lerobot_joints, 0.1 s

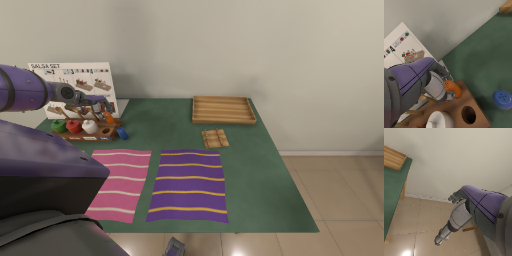R joints 79 90 -41 106 -96 71 -163, 458 -440 313, 0 0 -100, 100 0 0, 96, tips 15 -12 123, 21 106 124, 4 106 125, -13 107 122. L joints 44 101 -62 82 108 -17 2, 362 648 98, 0 0 -100, -92 -39 0, 27, tips 15 -25 124, 24 -67 125, 6 -67 125, -10 -43 56. Torso joints 469. Base. Head 28 48. Camera 138 37 536, 59 31 -74, 47 -88 0
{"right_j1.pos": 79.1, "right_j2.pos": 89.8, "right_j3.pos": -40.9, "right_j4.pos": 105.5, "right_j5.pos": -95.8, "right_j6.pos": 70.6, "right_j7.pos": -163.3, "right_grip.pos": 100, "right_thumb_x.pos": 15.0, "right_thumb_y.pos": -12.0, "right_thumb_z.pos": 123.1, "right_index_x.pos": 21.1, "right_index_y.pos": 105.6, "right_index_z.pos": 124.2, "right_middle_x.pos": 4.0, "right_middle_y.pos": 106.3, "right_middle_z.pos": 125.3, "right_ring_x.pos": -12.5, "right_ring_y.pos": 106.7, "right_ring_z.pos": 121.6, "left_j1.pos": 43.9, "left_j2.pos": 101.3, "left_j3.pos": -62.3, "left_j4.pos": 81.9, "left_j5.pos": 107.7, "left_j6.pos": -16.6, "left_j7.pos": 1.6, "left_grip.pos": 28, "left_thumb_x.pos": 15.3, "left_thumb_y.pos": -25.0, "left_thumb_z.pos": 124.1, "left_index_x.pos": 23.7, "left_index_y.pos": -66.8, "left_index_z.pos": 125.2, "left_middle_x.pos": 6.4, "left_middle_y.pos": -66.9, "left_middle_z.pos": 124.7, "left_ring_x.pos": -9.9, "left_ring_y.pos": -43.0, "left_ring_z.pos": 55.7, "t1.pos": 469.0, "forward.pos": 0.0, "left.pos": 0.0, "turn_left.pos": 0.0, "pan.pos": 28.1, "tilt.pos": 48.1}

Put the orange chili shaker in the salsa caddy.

{"right_j1.pos": 79.1, "right_j2.pos": 89.8, "right_j3.pos": -41.0, "right_j4.pos": 105.5, "right_j5.pos": -95.8, "right_j6.pos": 70.6, "right_j7.pos": -163.3, "right_grip.pos": 100, "right_thumb_x.pos": 14.9, "right_thumb_y.pos": -12.0, "right_thumb_z.pos": 123.1, "right_index_x.pos": 21.1, "right_index_y.pos": 105.6, "right_index_z.pos": 124.3, "right_middle_x.pos": 3.9, "right_middle_y.pos": 106.3, "right_middle_z.pos": 125.3, "right_ring_x.pos": -12.6, "right_ring_y.pos": 106.7, "right_ring_z.pos": 121.6, "left_j1.pos": 43.7, "left_j2.pos": 100.5, "left_j3.pos": -62.5, "left_j4.pos": 81.4, "left_j5.pos": 107.5, "left_j6.pos": -16.1, "left_j7.pos": 1.6, "left_grip.pos": 12, "left_thumb_x.pos": 16.1, "left_thumb_y.pos": -38.7, "left_thumb_z.pos": 120.7, "left_index_x.pos": 22.7, "left_index_y.pos": -59.4, "left_index_z.pos": 123.3, "left_middle_x.pos": 6.1, "left_middle_y.pos": -61.0, "left_middle_z.pos": 123.1, "left_ring_x.pos": -9.9, "left_ring_y.pos": -42.1, "left_ring_z.pos": 56.2, "t1.pos": 469.0, "forward.pos": 0.0, "left.pos": -0.1, "turn_left.pos": 0.0, "pan.pos": 28.1, "tilt.pos": 48.0}
